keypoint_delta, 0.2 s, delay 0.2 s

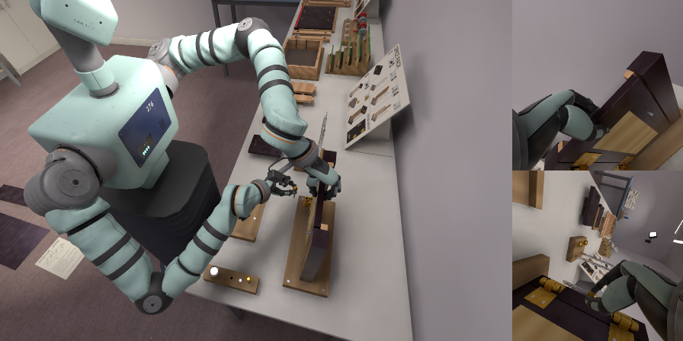R 75 612 400, 86 50 -2, 4 -3 100, 3, tips 14 28 104, 13 49 105, 5 38 53. L 121 501 307, -2 100 0, -96 -2 27, 10, tips 13 -32 104, 18 -54 105, 4 -54 105. Base. Camera 795, -5 79 61, 100 6 0

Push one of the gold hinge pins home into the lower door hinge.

R535505512500500501501500492t501511497i502489496m500500500 L500498500510500497491499502t501483493i499510497m500507497 B500500500
